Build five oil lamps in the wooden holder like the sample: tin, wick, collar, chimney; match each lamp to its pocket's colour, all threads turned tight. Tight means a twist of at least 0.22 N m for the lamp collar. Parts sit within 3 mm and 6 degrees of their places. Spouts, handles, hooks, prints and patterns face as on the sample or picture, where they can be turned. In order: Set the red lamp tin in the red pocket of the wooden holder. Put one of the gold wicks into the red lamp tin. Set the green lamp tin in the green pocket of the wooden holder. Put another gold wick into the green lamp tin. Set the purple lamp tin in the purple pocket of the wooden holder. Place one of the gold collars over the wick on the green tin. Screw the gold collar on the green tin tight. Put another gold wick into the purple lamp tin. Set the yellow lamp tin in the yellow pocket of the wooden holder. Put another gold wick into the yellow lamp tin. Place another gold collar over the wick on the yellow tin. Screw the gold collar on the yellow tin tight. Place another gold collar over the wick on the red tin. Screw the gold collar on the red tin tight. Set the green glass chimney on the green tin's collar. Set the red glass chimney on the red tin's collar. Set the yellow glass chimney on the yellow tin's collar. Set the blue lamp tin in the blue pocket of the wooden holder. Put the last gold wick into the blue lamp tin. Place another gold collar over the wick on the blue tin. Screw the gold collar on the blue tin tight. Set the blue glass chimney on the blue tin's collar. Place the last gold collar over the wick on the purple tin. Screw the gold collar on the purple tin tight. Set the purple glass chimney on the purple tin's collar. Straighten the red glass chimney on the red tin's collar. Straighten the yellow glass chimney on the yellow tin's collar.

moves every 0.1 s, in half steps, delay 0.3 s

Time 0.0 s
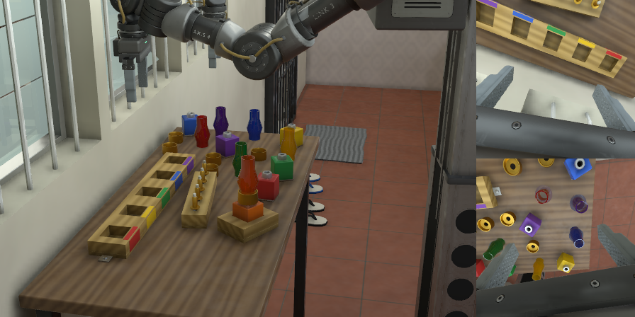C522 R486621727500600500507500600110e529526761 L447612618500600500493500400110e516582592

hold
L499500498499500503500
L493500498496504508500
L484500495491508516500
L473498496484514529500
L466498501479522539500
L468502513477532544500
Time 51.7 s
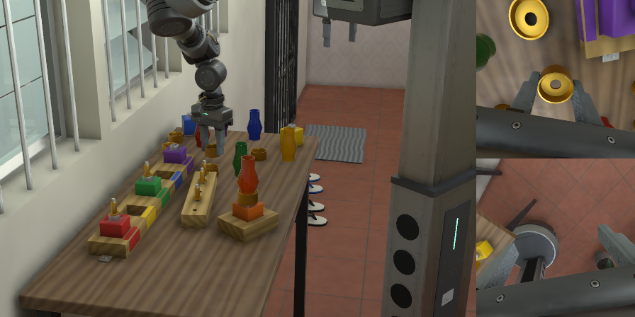C522 R583621788500600500575500566110e637526782 L484671685500600500419500559043e464569640

L454450417498464499500
L452464413500462500500
L451474411500462500500
L450482408500462500500
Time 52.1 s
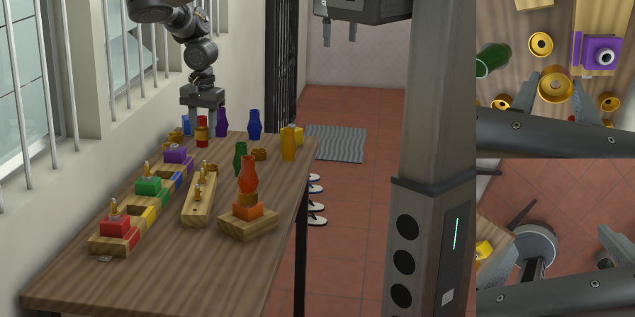C522 R583621788500600500575500566110e637526782 L478656673500600500408500539043e454559628

L450486408498464499500
L449488405500464500500e493472403
L448490407500464500500e496468404
L450494408500464500500
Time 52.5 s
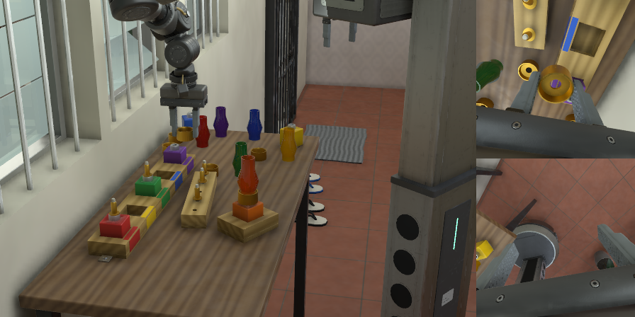C522 R583621788500600500575500566110e637526782 L468651655500600500401499513043e448554607

L450496408500462500500
L453498414500462500500
L459500421500464500500
L470502445500474500500
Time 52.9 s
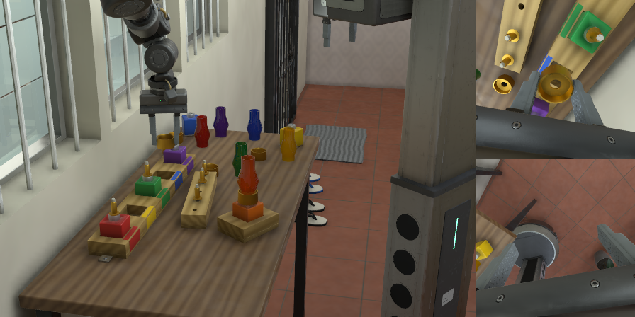C522 R583621788500600500575500566110e637526782 L457649636500600500401500487043e448548587

L481504466500484500500
L492504485
hold
hold
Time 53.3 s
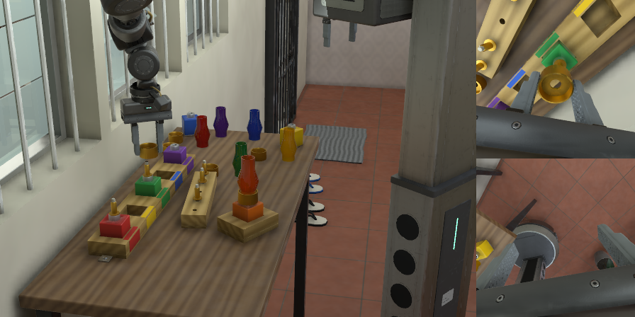C522 R583621788500600500575500566110e637526782 L450649622500600500406500466043e450545572

hold
hold
L499508502
L501518503
L501532503
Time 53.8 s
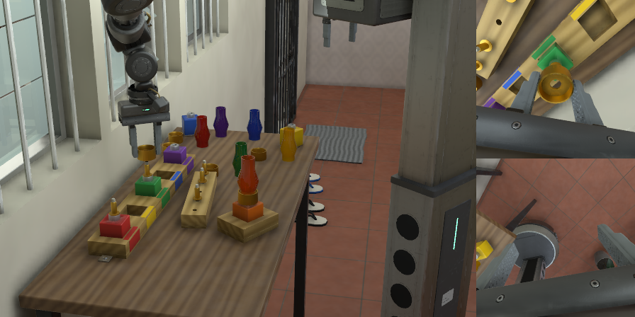C522 R583621788500600500575500566110e637526782 L449650621500600500407500464043e451544571

L500542500
L500546500500498500500
L501542498
L502530501
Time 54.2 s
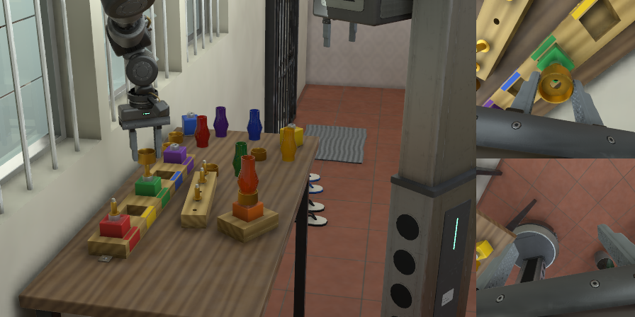C522 R583621788500600500575500566110e637526782 L449653621500600500407500464043e451546572

L500518500
hold
hold
hold
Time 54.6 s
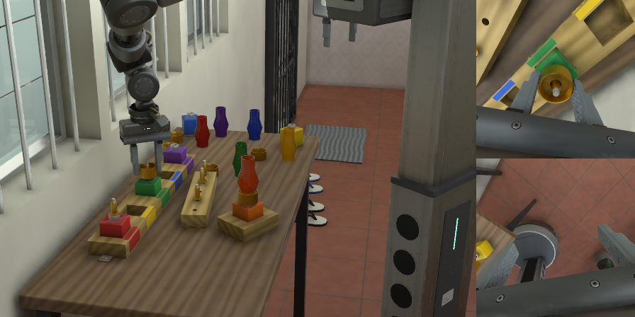C522 R583621788500600500575500566110e637526782 L449662621500600500407500463043e451551575

hold
L500506500500546500500e496494509
L500506500500592500500
L500506500500616500500
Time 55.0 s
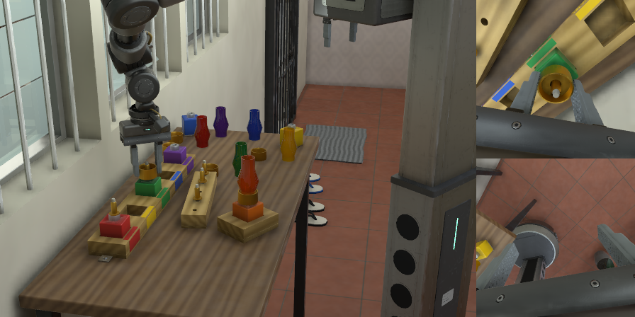C522 R583621788500600500575500566110e637526782 L449662621500600500407500463043e451551575

L500506500500618500500
L500506500500618500500
L500506500500620500500e494490513
L500506500500620500500
